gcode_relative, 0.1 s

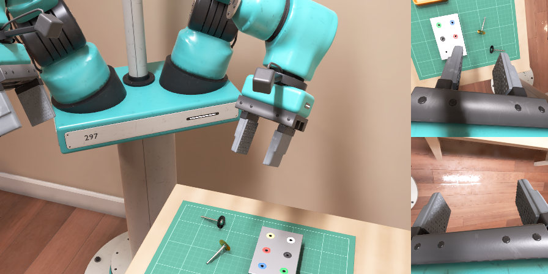R 534 -273 222, 52 24 -82, 82 -41 40, 94. L 634 39 159, 32 -47 -82, -84 -54 -1, 44. Camera 1145 -225 561, -79 28 -55, 34 94 0

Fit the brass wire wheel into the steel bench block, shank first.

T2 G91 G1 X6.8 Y-17.0 Z-13.0 A0.5 B-0.1 C-1.5 S32.0
